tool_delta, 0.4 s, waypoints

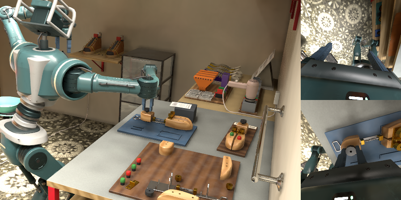R 31 646 1746, 0 100 0, 93 0 -37, 29. L -473 412 2006, 0 100 0, 70 0 -72, 110. Base. Camera 728, 2 32 95, 100 -7 0

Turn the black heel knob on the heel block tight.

R500500500499501601495 L500500500
